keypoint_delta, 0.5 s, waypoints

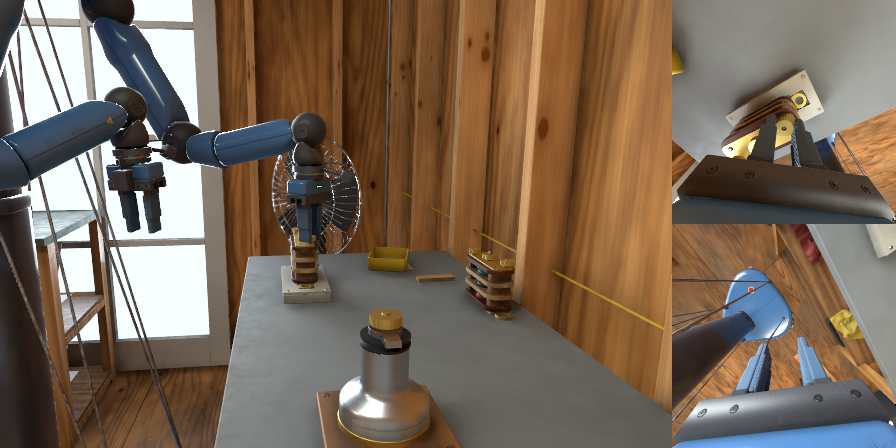R -374 193 941, 5 100 7, 95 -3 -31, 38. L -56 236 1045, 0 100 0, -55 0 -84, 24. Base. Camera 1227, 0 20 98, 100 0 0

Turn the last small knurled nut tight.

R500500501 L499499500494501511507501488 B500500500
